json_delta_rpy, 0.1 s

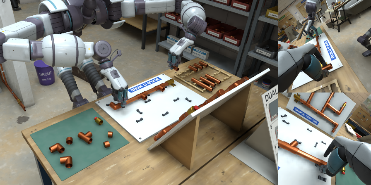R 678 -177 858, 0 1 -100, 100 -8 0, 22, tips 22 28 153, 23 86 155, 9 55 83. L 643 244 893, -4 1 -100, -5 100 1, 6, tips 21 -39 153, 25 -75 154, 9 -56 79. Base. Camera 1481 -784 1607, -61 55 -57, 65 76 4

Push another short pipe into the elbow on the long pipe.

{"right": {"position": {"x": 2.3, "y": -18.1, "z": 8.5}, "rotation": {"roll": 0.0, "pitch": -0.1, "yaw": -1.1}, "middle": {"middle_x": -0.5, "middle_y": -0.3, "middle_z": 2.7}}, "left": {"position": {"x": -1.7, "y": -23.7, "z": 0.5}, "rotation": {"roll": -0.1, "pitch": 0.5, "yaw": 0.0}, "grip": 0.00}}
